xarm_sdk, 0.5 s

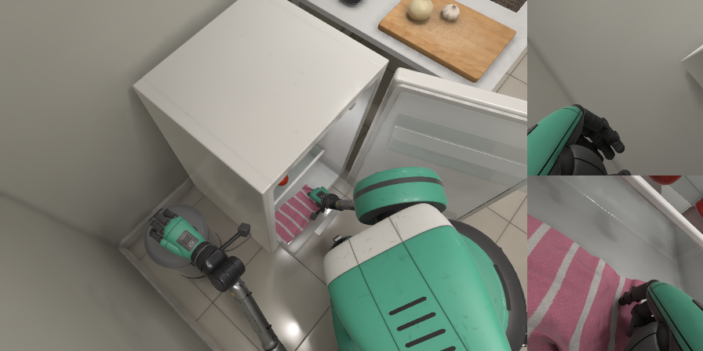R 225 -461 101, -9 4 -100, 53 -85 -8, 58, tips 15 1 124, 15 105 124, 6 43 74, -10 40 66, -21 39 59. L 691 -209 804, 55 -46 -70, -54 44 -72, 20, tips 15 -29 125, 21 -64 125, 4 -64 125, -12 -65 122, -28 -68 109. Camera 425 42 1637, 2 -40 -92, -100 5 -5
right.set_servo_cartesian([224.7, -461.3, 100.7, -175.5, 3.0, 32.1])
right.set_gripper_position(516)
right.move_thumb(14.9, 0.8, 124.5)
right.move_index(15.2, 104.8, 123.7)
right.move_middle(6.3, 43.3, 74.2)
right.move_ring(-9.9, 40.1, 65.8)
right.move_little(-21.4, 39.0, 59.3)
left.set_servo_cartesian([691.0, -208.6, 804.5, -134.1, -0.3, -129.6])
left.set_gripper_position(174)
left.move_thumb(15.2, -29.5, 124.5)
left.move_index(21.1, -64.0, 125.3)
left.move_middle(4.1, -64.3, 125.3)
left.move_ring(-12.5, -64.9, 121.6)
left.move_little(-28.1, -67.5, 108.8)

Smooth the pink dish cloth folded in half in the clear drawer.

right.set_servo_cartesian([227.3, -461.6, 98.5, -175.4, 3.0, 32.1])
right.set_gripper_position(563)
right.move_thumb(14.9, -5.5, 124.4)
right.move_index(16.1, 101.0, 125.0)
right.move_middle(6.2, 44.0, 73.9)
right.move_ring(-9.9, 40.1, 66.4)
right.move_little(-21.5, 39.0, 59.5)
left.set_servo_cartesian([691.3, -209.0, 803.9, -134.1, -0.3, -129.6])
left.set_gripper_position(180)
left.move_thumb(15.0, -28.8, 124.4)
left.move_index(21.1, -64.2, 125.4)
left.move_middle(4.1, -64.0, 125.8)
left.move_ring(-12.5, -65.0, 121.6)
left.move_little(-28.0, -67.7, 108.8)
